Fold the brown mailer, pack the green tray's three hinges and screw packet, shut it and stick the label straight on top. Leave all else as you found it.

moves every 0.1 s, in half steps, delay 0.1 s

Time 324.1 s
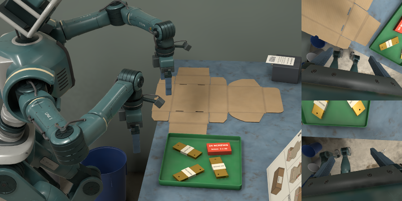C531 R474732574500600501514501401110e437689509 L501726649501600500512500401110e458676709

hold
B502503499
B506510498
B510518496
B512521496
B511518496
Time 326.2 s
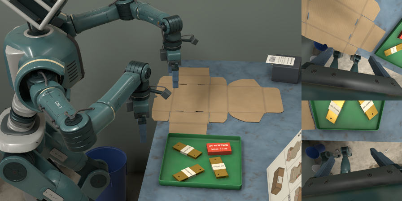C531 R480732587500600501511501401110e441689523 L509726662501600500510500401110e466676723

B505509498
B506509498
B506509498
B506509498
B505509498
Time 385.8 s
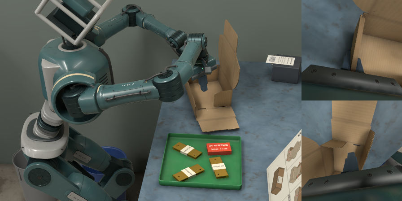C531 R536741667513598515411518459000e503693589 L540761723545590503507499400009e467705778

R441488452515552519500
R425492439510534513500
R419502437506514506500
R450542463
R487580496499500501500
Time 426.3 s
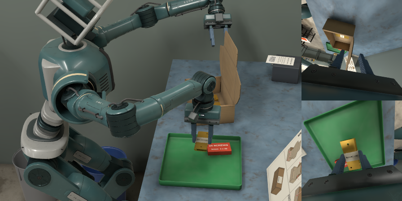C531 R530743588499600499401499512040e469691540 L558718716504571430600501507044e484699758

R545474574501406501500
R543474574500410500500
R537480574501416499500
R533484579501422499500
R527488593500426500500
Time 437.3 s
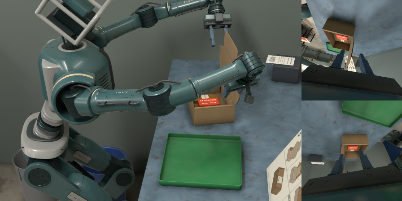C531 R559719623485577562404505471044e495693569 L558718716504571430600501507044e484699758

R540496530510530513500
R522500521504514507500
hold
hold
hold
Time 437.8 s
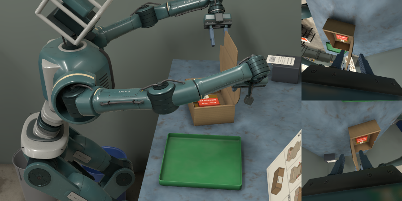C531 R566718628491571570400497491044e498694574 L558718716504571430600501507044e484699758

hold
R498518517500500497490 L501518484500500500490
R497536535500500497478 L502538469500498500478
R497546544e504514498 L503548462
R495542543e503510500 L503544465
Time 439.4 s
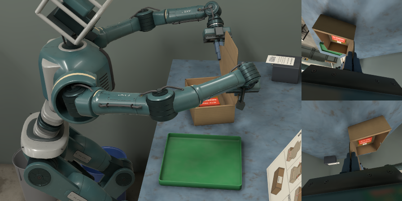C531 R564728638501571571400499502002e497698569 L558729707513571430598501520002e482705762

R480500503498560496500 L483500495501440499500
R480502506498562496500e451454453 L483500492501438499500e446456542
R482500507500562497500e456432477 L483502492503436500500e454426525
R483502509501556496500e465424497 L484502490501442499500e465424508
R486502509501550493500 L489502492501450499500e482442496
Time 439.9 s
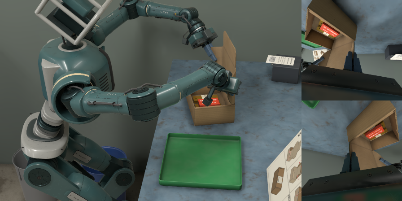C531 R559729639540570559417501555002e484688554 L553729704551569448573498569002e466696777

R487502510501544493500e481434523 L489504492500454500500e491454489
R489502509503542494500e491454524 L489504492499456499500e498452482
R487502507503542494500e503478520 L489504492499454499500e507456476
R487504510504548493500e517502519 L490506490498450496500e519468468
R490504513505556489500e534520525 L491508489496444493500
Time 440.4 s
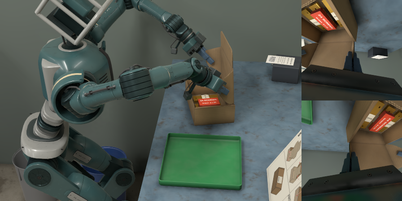C531 R555729642564566539446503584002e479673558 L550729701571565473539496592002e463683774

R490504513507560487500e545520543 L490508487494440492500
R490506516510564484500e550506570 L491510486491434489500
R488508516512568479500e550498592 L490512485488432480500
R486514509513548466500e541506576 L487518490491452469500
R483520500509518456500e531520543 L483522498498478459500
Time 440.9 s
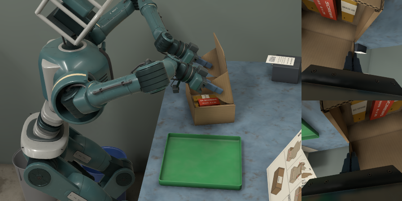C531 R551731646585552502499498600002e491676573 L547731697585551512485502599002e475678759

R483522495505504455500e526530528 L482524502501492459500
R486520495503502462500e525532529 L486522503501496465500
R493512496504502476500 L492516503500498477500
hold
R500500497
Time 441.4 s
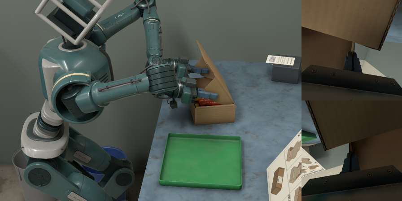C531 R547736646597523502500494600002e497682581 L543735696596522515483506598002e483685752

L499502504
hold
hold
R501500496501502499522
hold
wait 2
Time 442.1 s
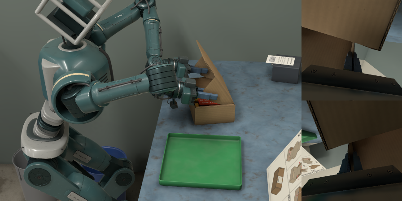C531 R547735646598522501501494600016e497682582 L543735696596523516482506598002e483685752

R499500501499500501500
R480506500493492510500
R460512498486482517500
R446514495489484523500e478478471
R446514495495494526500e481478482
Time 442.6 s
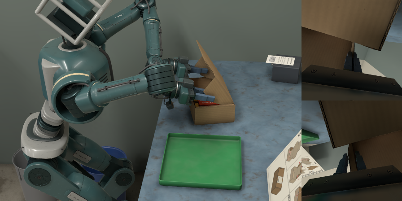C531 R543737645596529506495499600024e496681578 L543735696596523516482506598002e483685752

R457512495496500527500
R473504491496498527532
R486484462488486533500
R494464428480472539500
R499446432478464543500
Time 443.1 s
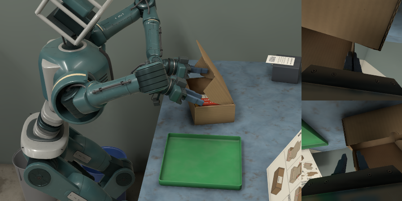C531 R533738641585553509488503599036e488675568 L543735696596522516482506598002e483685752

R505434463480462541500
R508426486480460541500
R515422495475456540500
R526420505471448536500
R534420513468440533500
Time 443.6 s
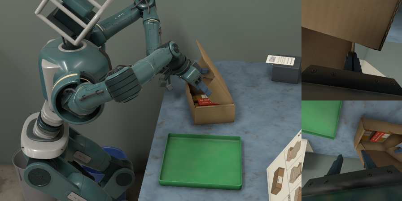C531 R535719631554582520452511587056e471670553 L543735696596522516482506598002e483685752

R540424519467438529500
R546428524468438525500
R542442546468436519500
R535458570469434518500
R523484597471436513500
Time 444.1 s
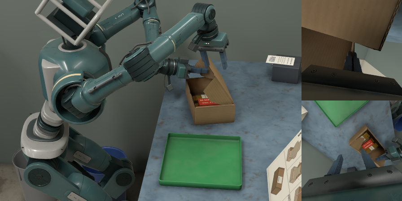C531 R545700638520597514410512542056e484665576 L543735696596522516482506598002e483685752

R514506616475440509500
R506514597482454505500
R504510565489470503500
R503504531496486502500
hold
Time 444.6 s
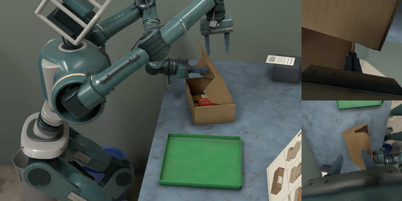C531 R548699662507600501400507494056e492668612 L543735696596522516482506598002e483685752

R503500500499500499500
R503500500
hold
hold
R486508500
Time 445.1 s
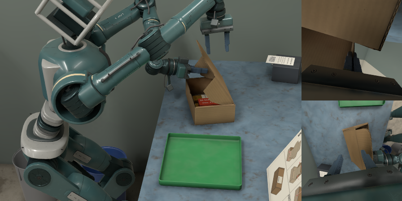C531 R549700664507600500401507492056e492669615 L543735696596522516482506598002e483685752

R470518499
R459530499501498501500
R458542498e497490445
R467556499
R483566500
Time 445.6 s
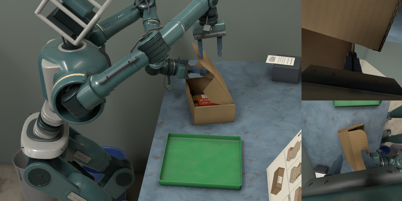C531 R541705663507600501401507491056e492667604 L543736696596521516482506598002e483685751

R501564501499500504500
R516554501499500507487
R526548502
R534546502500500497479 L500502500497500500518
R531538502501500482500
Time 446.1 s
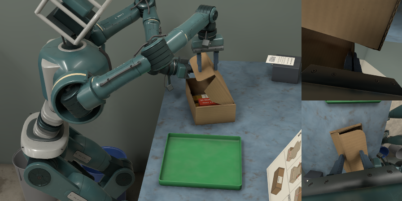C531 R540718663503600501400503491044e495672602 L543736697596522517482505598002e483685751

R526528502502500469500 L497502497499502504500
R516518501502500474500 L481502493503514511500
R510516501 L462506494509522520500
L448514497506518525500
L448516497501508528500
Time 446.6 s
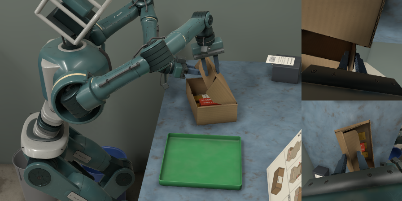C531 R544722664519598502402519491031e495671598 L539737696595529510489501599020e480683755

L459512499498502526500
L473506510499496524504e481480515
R504508498500502497500 L487500534498488520500e474482522
L496498530
hold
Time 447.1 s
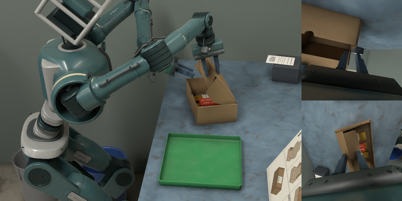C531 R544723664520598502402520491031e495671598 L529739699586550509489500599024e474679761

hold
R501500499500500500500
hold
L500500500
R503502500
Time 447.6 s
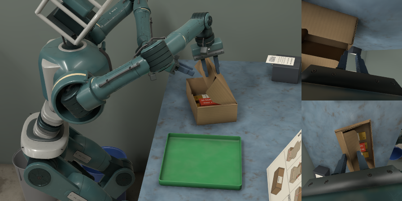C531 R544722664520598503402520491031e494671597 L529739700586551510488500599024e473679762

hold
L501500501
R503506500499502499500 L499498530500490506500
R504512498498502496500 L499494568499474513506
R497520497500502483500 L518486594502468518500e461490535
R487528496501502470500 L547476604508470521500e464486526
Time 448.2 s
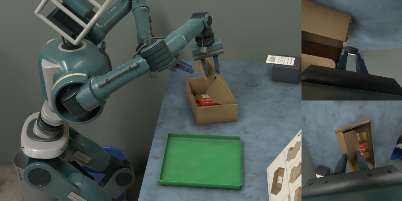C531 R544723664521598502403521492031e494671597 L529738707582554518479500598025e470679765

R483530498502500466500 L561478581517488517500e479490513
R489522497 L538490539514500508500
R497512500500500494500
L501500499
hold
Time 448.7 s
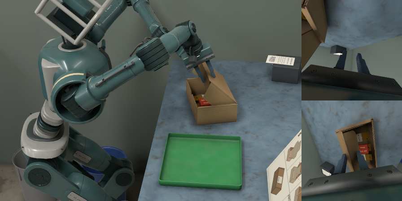C531 R541727663540592503409540492031e491667592 L538734724573561532468489594030e465677769

R500500500
L500502500
hold
hold
hold
R496512502503500486500 L521498509513512504500
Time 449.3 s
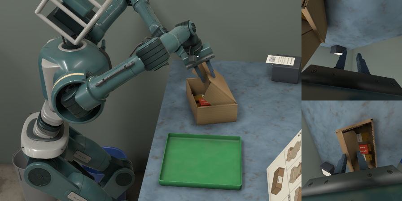C531 R541727663540592503409540492031e491667592 L538734723573560532468489594030e465677769

R489524500504500473500 L544498517527528507500
R484534499503500465500 L567498520544546506500
R483538500503500462500 L581500520557562507500e500524514
R486540500503500459500 L587500519564570509500e500536520
R487540502503500465511 L585502521565572507500e499540521
